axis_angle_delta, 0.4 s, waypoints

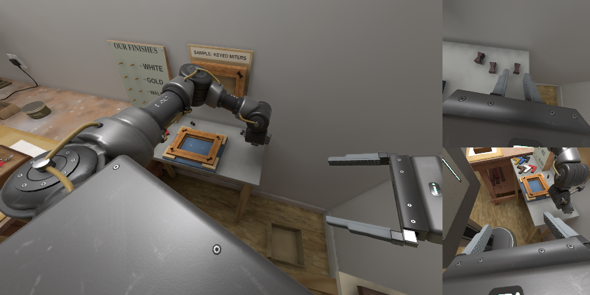R 327 -76 342, -8 79 -61, 97 20 14, 110. L 640 165 56, 67 11 -74, 16 -99 0, 31. Camera 114 40 609, 52 35 -78, 55 -83 0

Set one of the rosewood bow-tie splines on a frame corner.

right position: 0.0 0.1 0.0
left position: 2.9 0.3 -3.5; rotation: 0.02 0.13 0.99 1.6
